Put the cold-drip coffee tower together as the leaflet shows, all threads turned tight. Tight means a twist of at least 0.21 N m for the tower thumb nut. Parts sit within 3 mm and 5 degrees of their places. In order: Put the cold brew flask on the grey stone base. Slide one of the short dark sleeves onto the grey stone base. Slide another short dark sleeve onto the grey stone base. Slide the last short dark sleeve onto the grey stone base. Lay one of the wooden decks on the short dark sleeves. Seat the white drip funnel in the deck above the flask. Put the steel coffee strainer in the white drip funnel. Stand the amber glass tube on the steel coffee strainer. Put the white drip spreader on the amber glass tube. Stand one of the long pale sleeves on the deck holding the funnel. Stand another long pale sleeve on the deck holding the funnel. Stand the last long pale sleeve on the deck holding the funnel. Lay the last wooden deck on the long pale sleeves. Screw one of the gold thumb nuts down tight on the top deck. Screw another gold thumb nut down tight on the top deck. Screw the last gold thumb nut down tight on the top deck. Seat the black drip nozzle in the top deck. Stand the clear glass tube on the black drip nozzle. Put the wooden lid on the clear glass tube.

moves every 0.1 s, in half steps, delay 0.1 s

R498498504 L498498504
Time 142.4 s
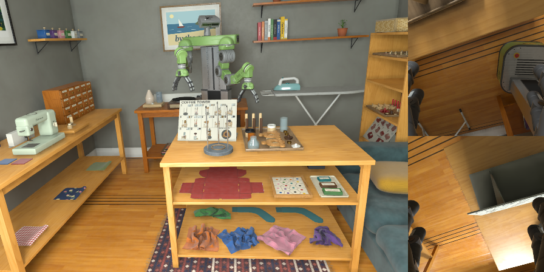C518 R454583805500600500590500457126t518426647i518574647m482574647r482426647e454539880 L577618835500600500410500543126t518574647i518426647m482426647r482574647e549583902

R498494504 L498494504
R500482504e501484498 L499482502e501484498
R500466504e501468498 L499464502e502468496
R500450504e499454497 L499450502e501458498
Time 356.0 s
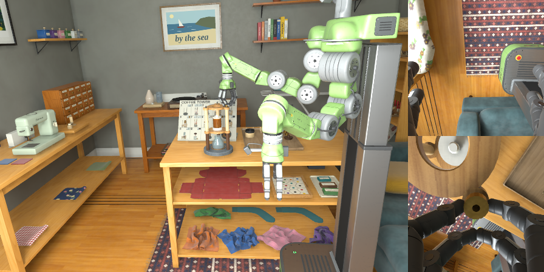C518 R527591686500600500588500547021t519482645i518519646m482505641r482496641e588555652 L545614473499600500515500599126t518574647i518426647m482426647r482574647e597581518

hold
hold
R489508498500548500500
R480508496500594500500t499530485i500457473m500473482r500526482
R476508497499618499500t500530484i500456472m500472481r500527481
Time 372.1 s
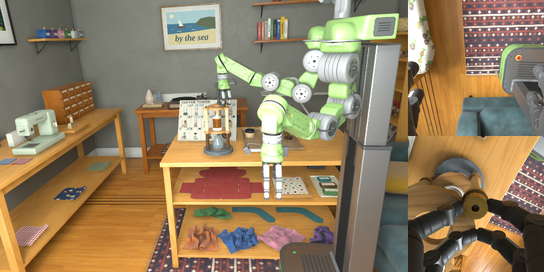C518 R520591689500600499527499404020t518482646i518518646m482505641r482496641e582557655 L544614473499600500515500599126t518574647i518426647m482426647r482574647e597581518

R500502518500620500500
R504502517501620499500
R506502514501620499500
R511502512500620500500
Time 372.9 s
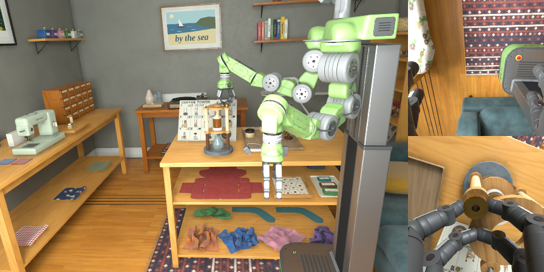C518 R524591695499600500401499485020t518482646i518518646m482505641r482496641e583558657 L544614473499600500515500599126t518574647i518426647m482426647r482574647e597581518

R514502494499620499500
R514502491500618500500
R512502487500620500500
R509502484499620499500
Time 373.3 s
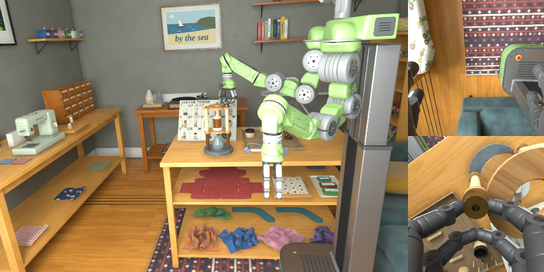C518 R528591693499600501424499565020t518482645i518518646m482505641r482496641e587558656 L544614473499600500515500599126t518574647i518426647m482426647r482574647e597581518

R503502481499618499500i499452467r500532476
R500502482500610500500
R498502487500572500500
R497502495500530500500
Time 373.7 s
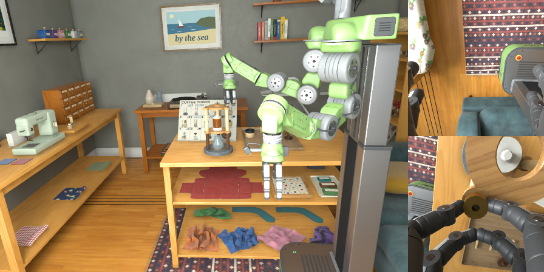C518 R530591690500600501493499600020t518482646i518518646m482506641r482496641e589558654 L545614473499600500515500599126t518574647i518426647m482426647r482574647e597581518

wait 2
Ri499452467
Ri499452467
Ri499452467
Ri499452467
Ri499452467
Ri499452467
Ri498452467
Ri498452467
Rt501519492i499472487m500482490r500518490
Rt500501500i500499500m500499500r500501500
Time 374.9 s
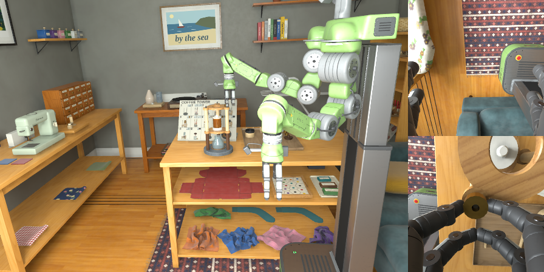C518 R530591690500600501498499600020t518482646i518518646m482506641r482496641e589558653 L544614473499600500515500599126t518574647i518426647m482426647r482574647e597581518

Rt500499500i500501500m500501500r500499500
Rt500499500i500501500m500501500r500499500
R496502502500476500500t500499499i500501499m500501499r500499499
R494502510500430500500t500498500i500501500m500501500r500498500
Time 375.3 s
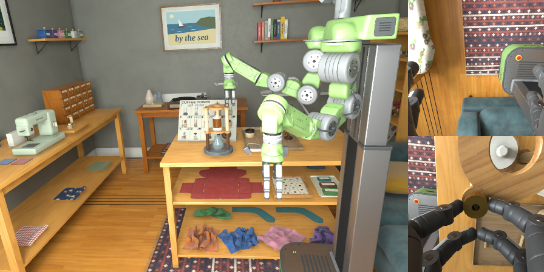C518 R530591690500600501498499600025t518480646i518521647m482508642r482494642e589558653 L545614473499600500515500599126t518574647i518426647m482426647r482574647e597581518

R491502516500396500500t500494500i500504500m500510502r500488502
R487504515500382500500i500504500m500513504r500485504
R484504512500380500500t500497501i500503500m500513504r500486504e503488508
R481504510500380500500t500501501m500509503r500491503e499492510
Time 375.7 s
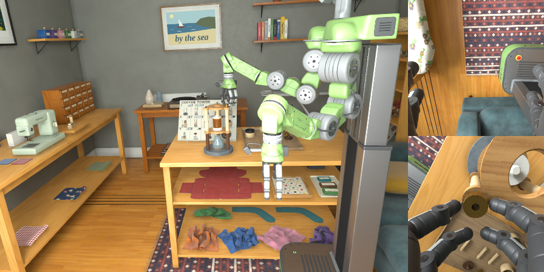C518 R529591693499600500440499580033t518475646i518524647m482515644r482485644e589555655 L545614473499600500515500599126t518574647i518426647m482426647r482574647e597581518

R481502507500382500500t500501500m500505501r500495501e499494507
R479502503500382500500e500492506
R477502499501382501500m500502500r500498500e499492504
R477502496501380501500e499494501
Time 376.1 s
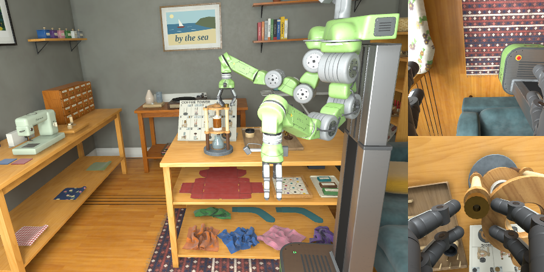C518 R526591694500600500400500508034t518475646i518525647m482524646r482476646e586554656 L544614473499600500515500599126t518574647i518426647m482426647r482574647e597581518

R480504493500380500500e501494499
R481504488500380500500e504494498
R484502485501382501500e507496495
R486502482501382501500e508500494
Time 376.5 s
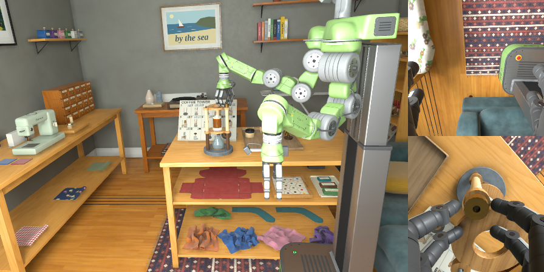C518 R522591693499600499428499430034t518475646i518525647m482525646r482475646e583552657 L544614473499600500515500599126t518574647i518426647m482426647r482574647e597581518

R490502481500382500500e509500492
R493502481500380500500e512500492
R497502482500380500500e516500491
R502504483500382500500e519500490
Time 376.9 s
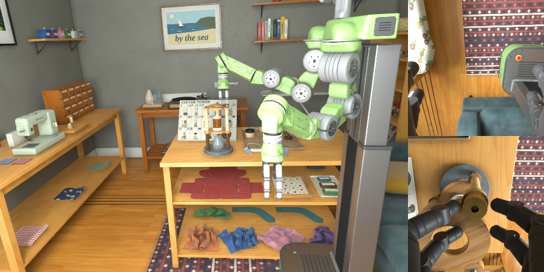C518 R521591690500600499505499400034t518475646i518525647m482525646r482475646e583553655 L544614473499600500515500599126t518574647i518426647m482426647r482574647e597581518

R506504484501382499500e522500490
R508504485500382500500e525502490
R509502487500380500500e526502491
R512502492500380500500e525502493
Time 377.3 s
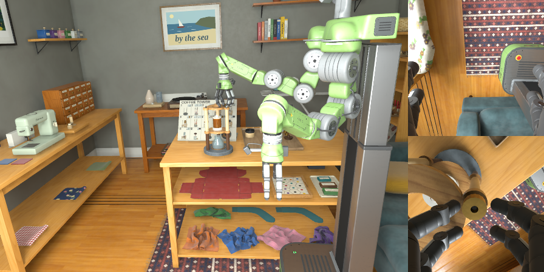C518 R522591686500600499578499437034t518475646i518525647m482525646r482475646e585554653 L544614473499600500515500599126t518574647i518426647m482426647r482574647e597581518

R514504496500380500500e527502494
R514504499500380500500e527502497
R513502503500380500500e524500497
R513502506501380499500e523500499
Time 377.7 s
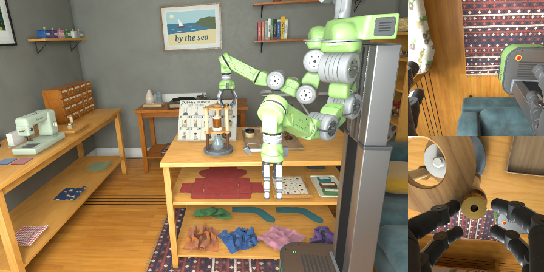C518 R526591686500600500599500517034t518475646i518525647m482525646r482475646e588555652 L544614473499600500515500599126t518574647i518426647m482426647r482574647e597581518

R507502507501406499500e521500500
R502504504500452500500e516500500
R497504500500486500500
hold
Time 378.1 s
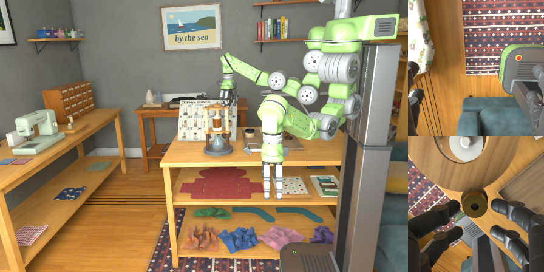C518 R528591687500600500570500572034t518475646i518525647m482525646r482475646e589555652 L545614473499600500515500599126t518574647i518426647m482426647r482574647e597581518

hold
hold
R494502500500500500500t500502500i500497500m500498500r500502500
R494502500500498500500t500508500i500491500m500492500r500508500
Rt500511500i500488500m500488500r500511500
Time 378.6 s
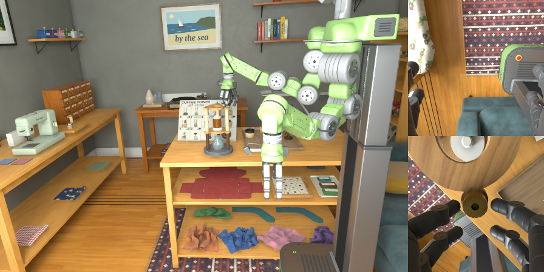C518 R528591687500600500569500572034t518475646i518525647m482525646r482475646e589556652 L544614473499600500515500599126t518574647i518426647m482426647r482574647e597581518

R496504499i500492500m500492500r500508500
Rt500508496i500486494m500488495r500512495
R496506499500510500500t500521488i500467481m500473484r500527484
R490506496500550500500t500532480i500453467m500461471r500539472
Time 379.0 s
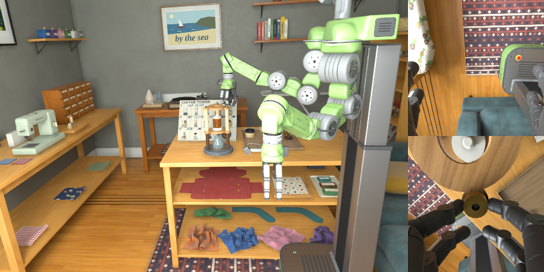C518 R528591687500600500568500573023t518481647i518520648m482514646r482486646e589555652 L545614473499600500515500599126t518574647i518426647m482426647r482574647e597581518

R484502491500592500500t501533481m500469478r500531478
R478502491500614500500t501535480i500454468m500469478r500531478
R477502496500618500500m500469479r500530479
R477502499500618500500
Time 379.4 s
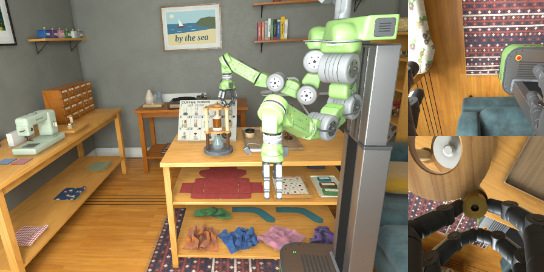C518 R526591686500600500596500528020t519482645i518518646m482505640r482496640e587558652 L544614473499600500515500599126t518574647i518426647m482426647r482574647e597581518

R478502504500620500500
R479502508500620500500
R481502510500620500500
R485502514500618500500
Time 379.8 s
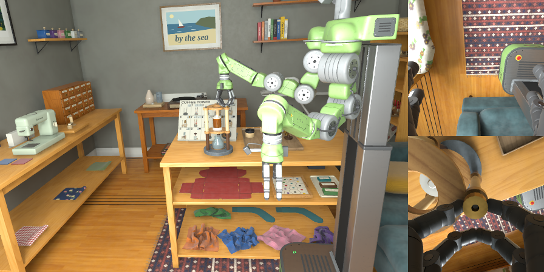C518 R522591686500600499584499446020t519482645i518518646m482505641r482495640e584557653 L544614473499600500515500599126t518574647i518426647m482426647r482574647e597581518

R488502516500620500500
R493502517501620499500
R495502517501620499500
R500502518501620499500
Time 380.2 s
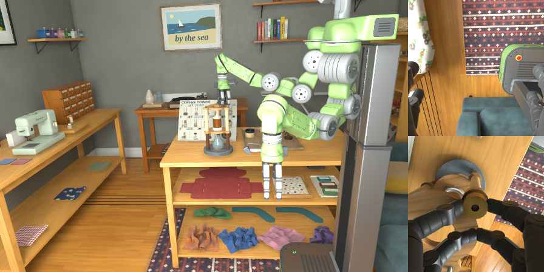C518 R520591689500600499516499401020t519482645i518518646m482505641r482495640e581557656 L544614473499600500515500599126t518574647i518426647m482426647r482574647e597581518

R504502517500620500500
R508502515500620500500
R511502512500620500500
R513502509501620499500
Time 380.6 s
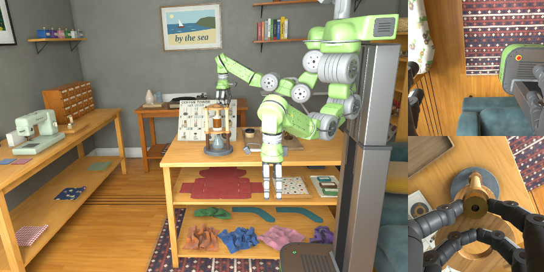C518 R521592693499600499436499423020t519482645i518518646m482505641r482495640e582558657 L544614473499600500515500599126t518574647i518426647m482426647r482574647e597581518

R514502505501620499500
R516502500500620500500
R515502498500620500500
R514502494499618499500
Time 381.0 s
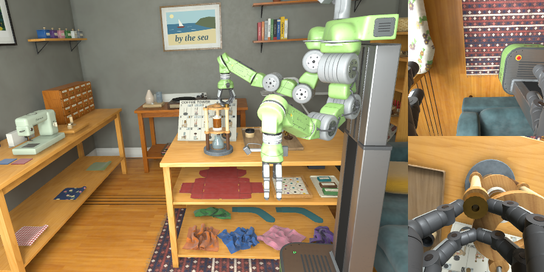C518 R525592695499600500400499497020t519482645i518518646m482505641r482495640e584558657 L544614473499600500515500599126t518574647i518426647m482426647r482574647e597581518

R514502491499618499500
R512502487500620500500
R509502484500620500500
R504502480500620500500
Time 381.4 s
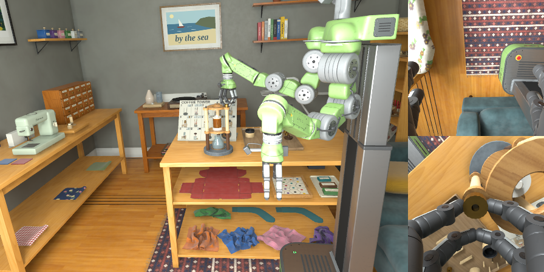C518 R528592693500600500432500573020t519482645i518518646m482505641r482495640e587558656 L544614473499600500515500599126t518574647i518426647m482426647r482574647e597581518

R500502482500612500500
R498502487500572500500
R497502495499528499500t499534481i501453468m500469478
hold
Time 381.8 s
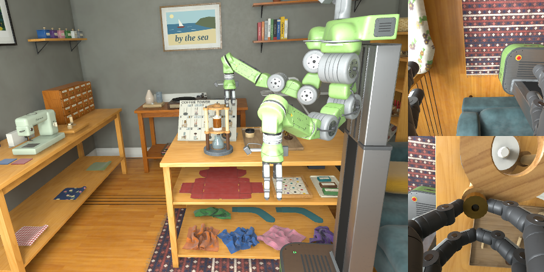C518 R530592690500600501497499600020t519482645i518518646m482505641r482495640e589558653 L545614473499600500515500599126t518574647i518426647m482426647r482574647e597581518

R496502499500500500500i501453468
Ri501453468
Ri501453468
Rt500527487i501462478m500476484r500524485
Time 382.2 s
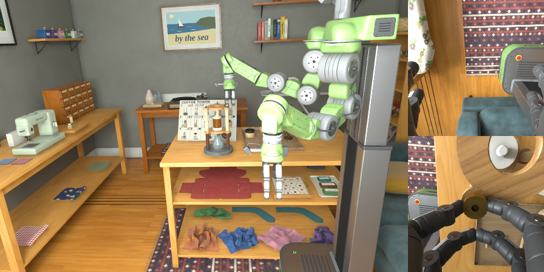C518 R529592690500600500499500600020t518482645i518518646m482504641r482495640e589558654 L544614473499600500515500599126t518574647i518426647m482426647r482574647e597581518

Rt500510497i500486495m500491496r500509496
Rt500499500i500500501m500500501r500500501
Rt500499500i500501500m500501500r500499500
R496502499500492500500t500498499i500501499m500501499r500499499
R495504506500454500500i500501499m500501499r500499499
R492504512500412500500t500496500i500503500m500506501r500494501
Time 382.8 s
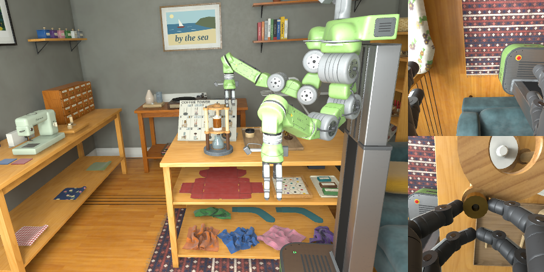C518 R530591690500600500497500600026t518479646i518521647m482507642r482493642e589558654 L545614473499600500515500599126t518574647i518426647m482426647r482574647e597581518

R490504515500388500500t500495501i500504500m500513503r500488503
R485502514500382500500i500504500m500514504r500487504e505482510
R484502512500382500500t500499501m500512504r500489504e501488508
R481502510500382500500i500501500r500493502e498492509
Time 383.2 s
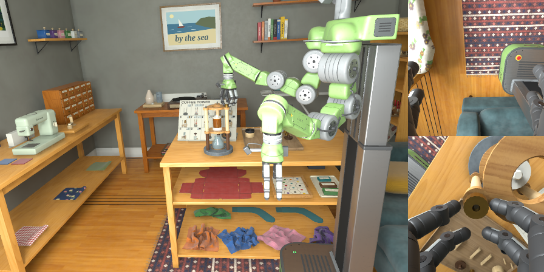C518 R528592693500600500433500574034t518475646i518524646m482517644r482483644e588555655 L545614473499600500515500599126t518574647i518426647m482426647r482574647e597581518

R479504506500382500500m500504501r500495501e499494507
R477504501500384500500e499492504
R477502499501384501500e500492503
R478502494501382501500m500501500e501494501
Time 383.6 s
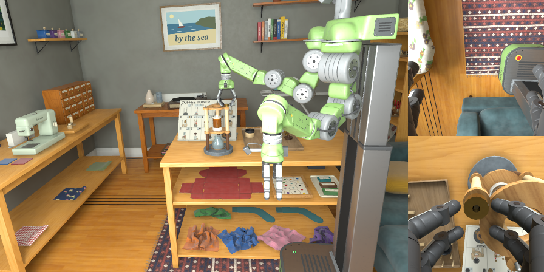C518 R525592694500600500400500500035t518475646i518525646m482524646r482476646e585553657 L544614473499600500515500599126t518574647i518426647m482426647r482574647e597581518

R480502490500382500500e501496499
R481502488500382500500e504494498
R484502485500382500500e507494495
R488504484501382501500e511498494
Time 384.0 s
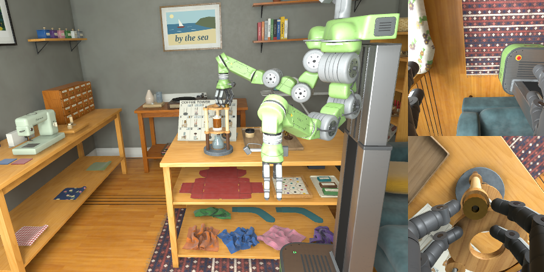C518 R522591693500600499433499426035t518475646i518525646m482525646r482475646e583552657 L544614473499600500515500599126t518574647i518426647m482426647r482574647e597581518

R493504481500382500500e514502491
R496502480500382500500e515502492
R497502482500384500500e516502491
R502504483500382500500e519502490
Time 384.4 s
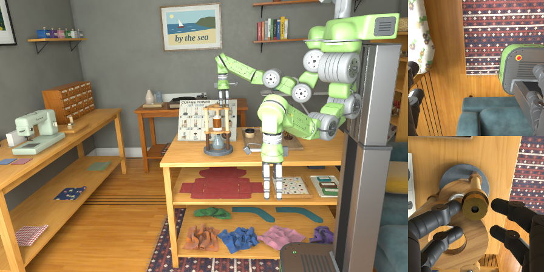C518 R521591689500600499510499401035t518475646i518525646m482525646r482475646e583553655 L544614473499600500515500599126t518574647i518426647m482426647r482574647e597581518

R506504484500382500500e522502490
R508502485500382500500e524504491
R511502488500382500500e525504493
R512504492500382500500e528502493
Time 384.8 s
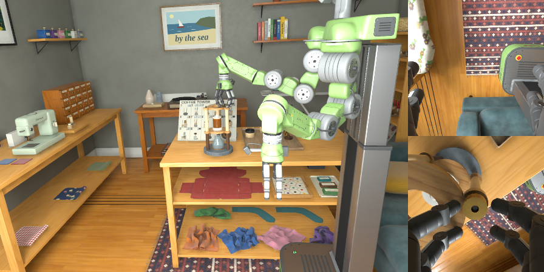C518 R522591686500600500581500441035t518475646i518525646m482525646r482475646e585554653 L544614473499600500515500599126t518574647i518426647m482426647r482574647e597581518

R514504496500382500500e527500494
R514504499501382499500e525502496
R513502503501382499500e523500499
R510502506500388500500e524498500
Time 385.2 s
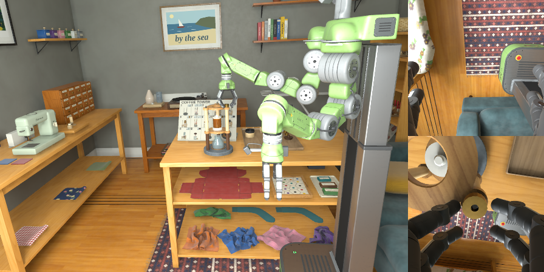C518 R526592685500600500598500520035t518475646i518525646m482525646r482475646e588555652 L544614473499600500515500599126t518574647i518426647m482426647r482574647e597581518

R506502505500428500500e520494502
Re516496500
hold
R494504500500500500500
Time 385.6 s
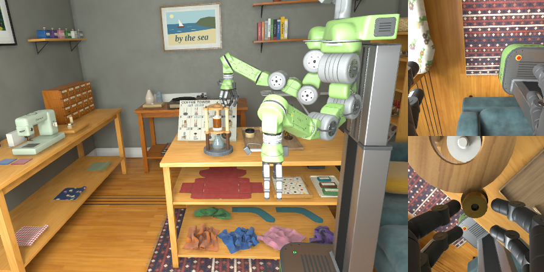C518 R528591686500600500574500567035t518475646i518525646m482525646r482475646e589555652 L545614473499600500515500599126t518574647i518426647m482426647r482574647e597581518

hold
R496502499
Rt501502500i500498500m500498500r500502500
Rt501508500i500492500m500492500r500507500
Rt500512500i500489500m500488500r500511500
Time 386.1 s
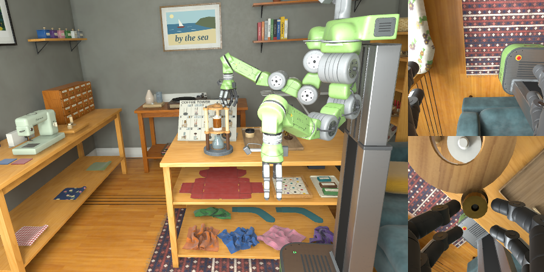C518 R528591687500600500574500567034t518475646i518525646m482525646r482475646e589555652 L544614473499600500515500599126t518574647i518426647m482426647r482574647e597581518

R494502498500498500500i500489500m500489500r500511500
Rt500506497i500492497m500493497r500507497
Rt500519490i500472486m500477487r500522488
R496504499500510500500t500530482i500457472m500465475r500535476
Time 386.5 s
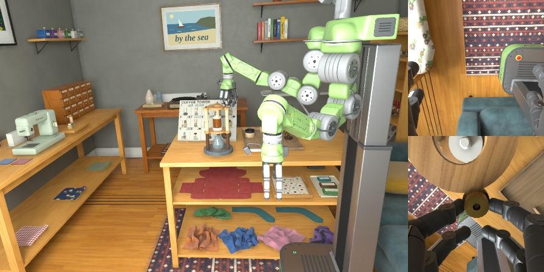C518 R528591686500600500574500567023t518482648i518521648m482513646r482486646e589555652 L544614473499600500515500599126t518574647i518426647m482426647r482574647e597581518

R490502496500548500500t500532481i500456470m500468476r500532477
R483502493501588499500t500532481i500456470m500472480r500528480
R480502493501610499500m500472480
R479502497500616500500r500528481
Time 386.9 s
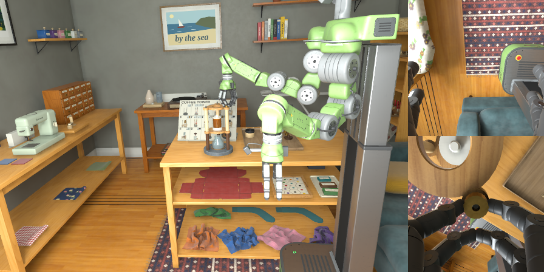C518 R527592686500600500591500541020t518483646i518519646m482504640r482495640e588557652 L544614473499600500515500599126t518574647i518426647m482426647r482574647e597581518

R479502500500616500500
R480502504500616500500
R481502507500616500500
R484502509500616500500
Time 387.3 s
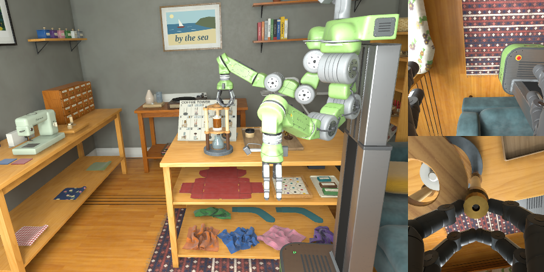C518 R523592686500600500592499462020t518482646i518518646m482504640r482495640e584557653 L544614473499600500515500599126t518574647i518426647m482426647r482574647e597581518

R487502512500614500500
R488502513501616499500
R492502515501616499500
R497502516500616500500
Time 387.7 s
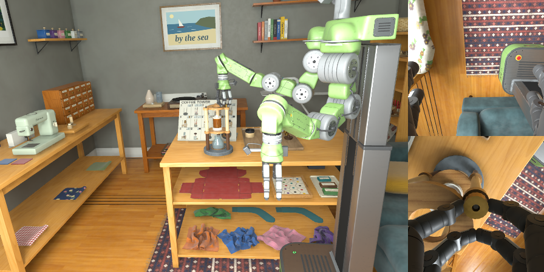C518 R520592688500600499535499406020t518482646i518518646m482504640r482495640e582558655 L544614473499600500515500599126t518574647i518426647m482426647r482574647e597581518

R500502516500616500500
R502502515500616500500
R505502512500616500500
R509502511500616500500
